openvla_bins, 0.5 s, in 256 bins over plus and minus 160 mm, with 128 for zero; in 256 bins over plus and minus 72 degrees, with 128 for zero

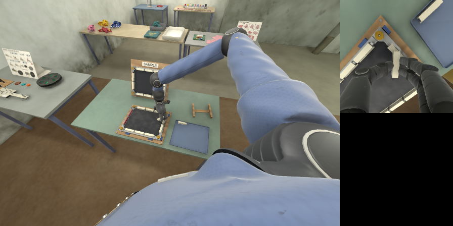R -71 36 953, 1 63 77, 48 68 -56, 12, tips 0 -19 176, 15 16 178, -15 16 178. Base. Camera 870, 0 -60 -80

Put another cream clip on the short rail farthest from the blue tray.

23 105 147 128 105 98 0 128 128 128 128 128 128 128 128 128 128 128 128
